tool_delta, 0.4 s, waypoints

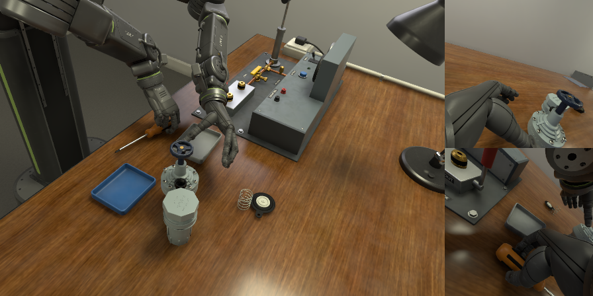R -86 551 685, -10 99 8, 78 13 -61, 27, tips 13 19 105, 20 59 106, 5 58 106, -9 34 56, -18 33 50. L 22 459 498, -45 47 -76, -86 0 51, 81, tips 13 10 103, 18 -89 104, 3 -90 105, -11 -90 102, -24 -88 86. Camera 566, 8 67 74, 99 -12 0

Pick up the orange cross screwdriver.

R499499503501500500482t502520494i499491498m500491497r500500497l501500498 L500500500500500500500
